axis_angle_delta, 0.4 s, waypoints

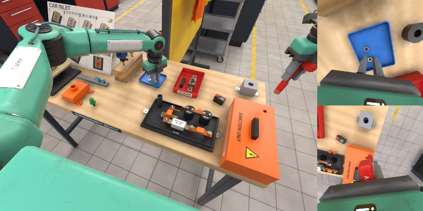R 642 -256 215, 0 -1 -100, 37 -93 0, 21. L 692 234 19, 0 0 -100, 82 -57 0, 18. Base. Camera 130 25 542, 60 21 -77, 32 -95 0

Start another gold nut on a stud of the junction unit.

right position: 0.0 0.0 0.1; rotation: 0.25 0.47 0.84 0.4; gripper: 0.0
left position: 0.0 0.0 0.0; gripper: 0.0
base: 0.0 0.0 0.0
